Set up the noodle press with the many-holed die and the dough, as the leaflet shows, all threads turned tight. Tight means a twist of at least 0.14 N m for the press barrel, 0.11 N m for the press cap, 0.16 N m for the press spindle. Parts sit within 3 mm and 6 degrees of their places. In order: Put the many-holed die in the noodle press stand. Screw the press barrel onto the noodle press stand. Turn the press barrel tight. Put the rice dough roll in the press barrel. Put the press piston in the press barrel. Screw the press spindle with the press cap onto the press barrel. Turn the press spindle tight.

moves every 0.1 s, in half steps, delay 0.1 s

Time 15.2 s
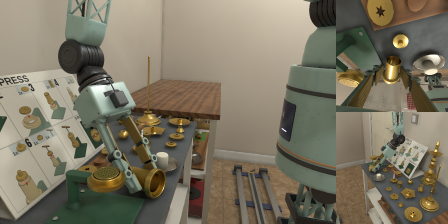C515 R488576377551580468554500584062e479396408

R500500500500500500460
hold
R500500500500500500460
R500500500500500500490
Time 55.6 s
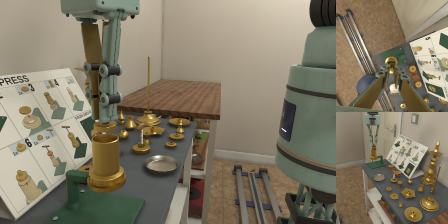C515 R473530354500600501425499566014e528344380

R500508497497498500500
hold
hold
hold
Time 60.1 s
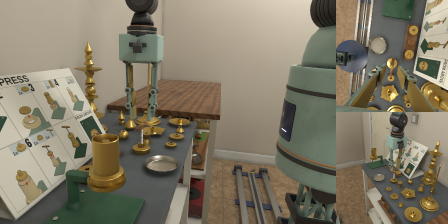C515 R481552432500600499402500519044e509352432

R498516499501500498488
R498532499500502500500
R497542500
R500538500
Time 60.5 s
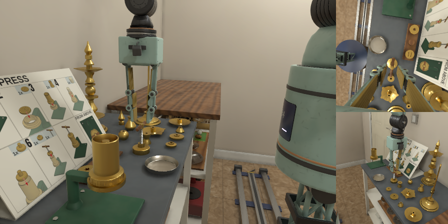C515 R480555432500600500402500519033e506355432

R500528500
R500522500
hold
hold
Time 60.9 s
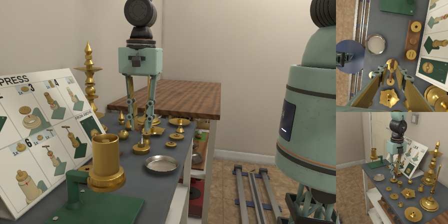C515 R480561432500600500402500520032e501361432

hold
R500500500
R498502499500500500468
hold
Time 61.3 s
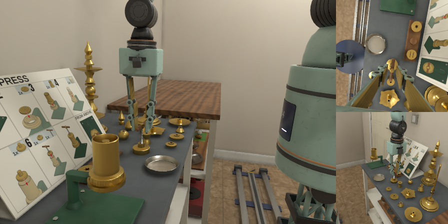C515 R481562432500600500402500520032e501361432

R500500500
hold
hold
hold
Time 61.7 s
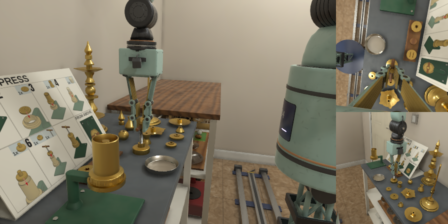C515 R480562432500600500402500520014e501361432

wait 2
R500476500
R500452497501502498500
R499422482501504498500
R495406464
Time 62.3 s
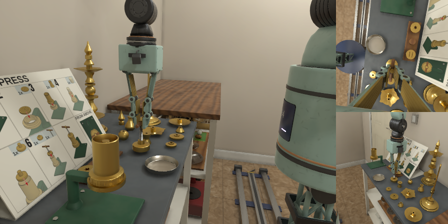C515 R481557432500600500402500520014e504357432

R495402441500502500500
R494408425
R492422411
R491428403
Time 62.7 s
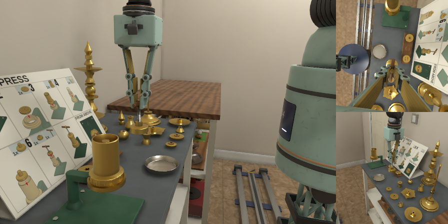C515 R479538421500600501403500522014e519342423

R489436396497502500500
R489442392
R489448389
R489454386
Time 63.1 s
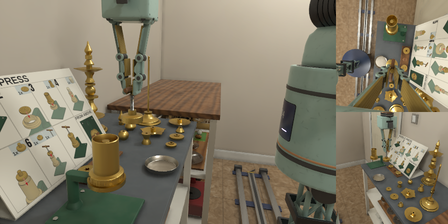C515 R477524400500600502403500523014e531335409

R488462383
R489468382
R490474384496498499500
R492482388
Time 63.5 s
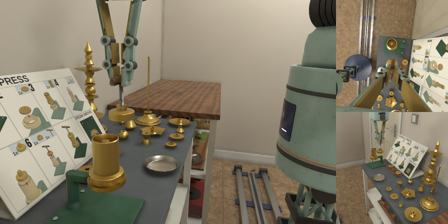C515 R475515377500600502403500523014e537333397

R491494403496496502500
R492506421
R496516449
R498522473496500499500
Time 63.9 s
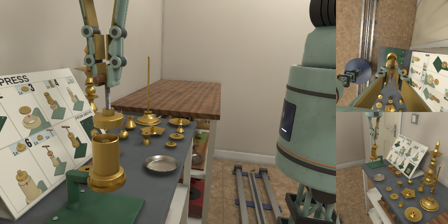C515 R473513356500600502402499521014e538335386

R499518492
hold
hold
hold
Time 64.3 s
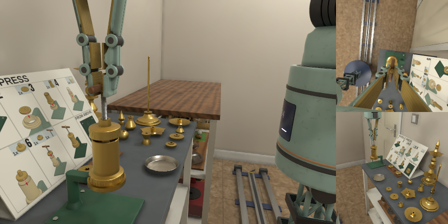C515 R473517353500600500402500521014e536337384

hold
R501502498
R501506498
R500508500
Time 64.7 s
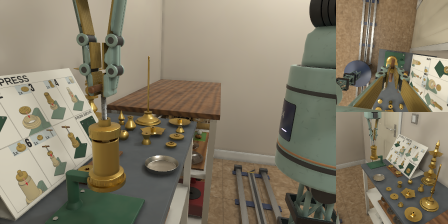C515 R473517353500600500402500521014e536337384

R500510500
R500510500
R500510500
R500510500
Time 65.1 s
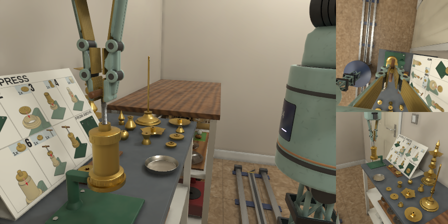C515 R473519353500600500402500521014e534339383

R500508500
R500498500
hold
hold
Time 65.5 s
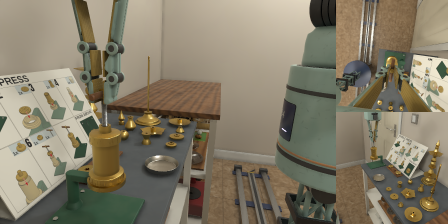C515 R473520353500600500402500521014e534339383

hold
hold
hold
R498500499500510500500
R498500499500526500500
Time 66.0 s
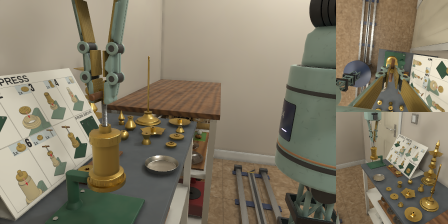C515 R473520353500600500402500522014e534339383

R498500499500550500500
R500500500500572500500
R500500500500584500500
R500500500500584500500
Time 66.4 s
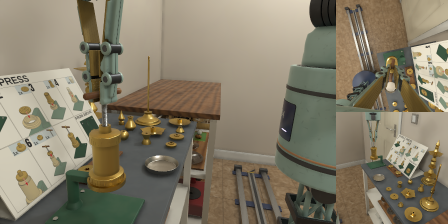C515 R473520353500600500419500559014e534339383

R501500498500584500500
R501500498500584500500
R501500498500584500500
R501500498500584500500
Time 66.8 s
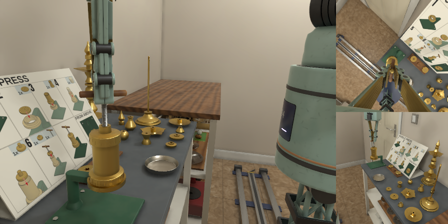C515 R473520353500600500469500595014e534339383

R501500498500584500500
R500500497500584500500
R500500497500584500500
R500500497500584500500
